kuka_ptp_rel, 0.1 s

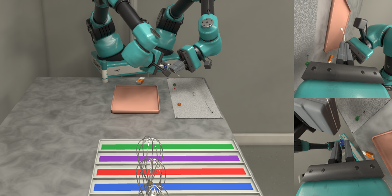R joints -1 52 69 36 90 -26, 650 -124 105, -44 77 -46, 13 -45 -88, 13. L joints -16 56 69 54 52 -21, 723 -100 111, 6 -89 -45, -6 -46 89, 0. Camera 1882 -697 559, -84 35 -41, 38 93 1

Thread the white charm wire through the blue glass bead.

R: GRIP(0.4)
L: PTP_REL {A1 0.04, A2 -0.19, A3 0.40, A4 0.13, A5 -0.10, A6 -0.24}
